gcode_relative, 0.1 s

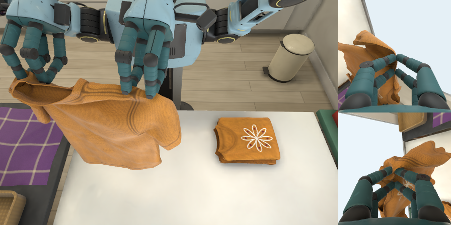R 464 -185 473, 76 -12 -64, -63 12 -77, 0, tips 19 -9 129, 19 6 127, -19 5 128, -19 -5 128. L 515 9 504, 81 -16 -56, 55 -11 83, 0, tips 19 10 129, 19 -5 127, -19 -7 128, -19 8 129. Base. Camera 715 58 749, -54 -2 -84, -2 100 -1

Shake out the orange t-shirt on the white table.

T1 G91 G1 X-6.8 Y-7.4 Z-2.3 A0.4 B1.2 C-2.5 S0.0
T2 G91 G1 X3.8 Y-10.8 Z-2.2 A-0.1 B-0.2 C-2.8 S0.0
